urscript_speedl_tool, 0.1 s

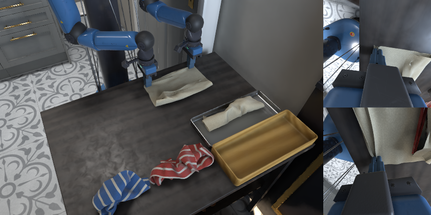R -67 775 811, 0 100 0, 46 0 -89, 2. L 135 776 938, 1 100 0, 46 0 -89, 2. Base. Camera 790, 0 76 65, 100 1 0

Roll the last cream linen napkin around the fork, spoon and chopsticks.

speedl(in_tool([0.002, 0.018, -0.066, 0.00, 0.08, 0.00]), a=5) # right
rq_move(243) # right
speedl(in_tool([0.003, 0.017, -0.076, 0.04, -0.04, 0.00]), a=5) # left
rq_move(244) # left
set_base([0.000, 0.000, 0.00])
